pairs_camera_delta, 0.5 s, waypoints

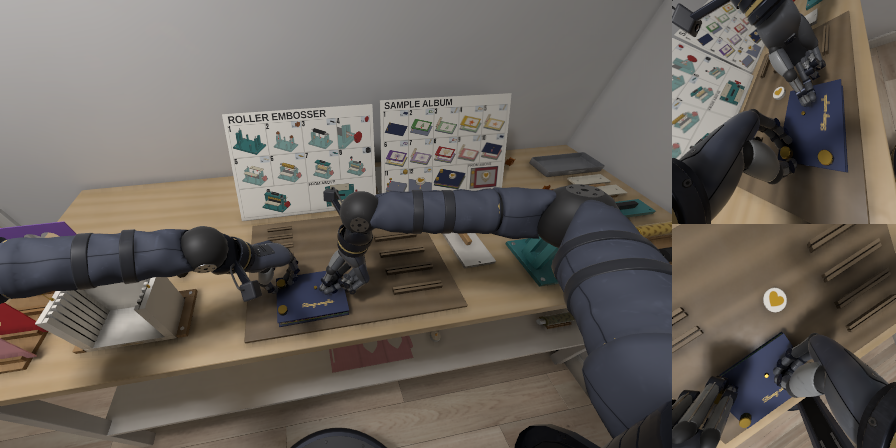R -22 141 599, -63 74 26, 61 26 75, 0, tips 16 42 124, 24 52 125, 5 47 122, -10 41 60, -21 40 55. L -124 134 604, 0 71 71, -72 49 -49, 23, tips 16 -28 124, 24 -66 125, 6 -66 125, -10 -40 66, -22 -39 60. Base. Head -10 46. Camera 575, 0 -70 -72

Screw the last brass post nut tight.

R: position x=+1 y=+2 z=+2 rotation rx=-0.2 ry=-0.1 rz=+0.0 thumb thumb_x=+0 thumb_y=+4 thumb_z=-2 index index_x=+0 index_y=-2 index_z=-1 middle middle_x=+1 middle_y=+5 middle_z=+2 ring ring_x=+0 ring_y=+0 ring_z=+0 little little_x=+0 little_y=+0 little_z=+0 | L: position x=+1 y=-2 z=+2 rotation rx=+0.3 ry=-37.4 rz=-37.8 grip=-12 thumb thumb_x=-1 thumb_y=-7 thumb_z=+0 index index_x=+0 index_y=+8 index_z=+0 middle middle_x=+0 middle_y=+1 middle_z=+0 ring ring_x=+0 ring_y=+0 ring_z=+0 little little_x=+0 little_y=+0 little_z=+0
